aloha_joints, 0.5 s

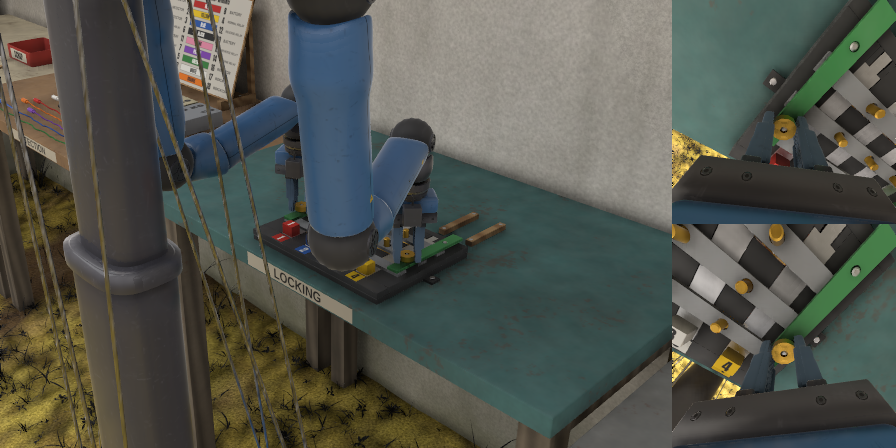R joints -24 1 102 0 -103 154, 408 -69 52, 0 0 -100, 77 -64 0, 27. L joints 2 -4 108 0 -104 -153, 409 225 52, 0 0 -100, 47 -88 0, 27. Torso joints 787. Base. Camera -595 -938 769, 62 65 -44, 73 -69 0
[0.028, -0.071, 1.879, 0.000, -1.808, -2.679, 0.29, -0.419, 0.015, 1.786, 0.002, -1.804, 2.683, 0.29, 0.787, 0.000, 0.000, 0.000]

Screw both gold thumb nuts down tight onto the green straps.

[0.026, -0.072, 1.881, 0.001, -1.808, -2.655, 0.45, -0.422, 0.013, 1.787, -0.002, -1.797, 2.662, 0.45, 0.787, 0.000, 0.000, 0.000]
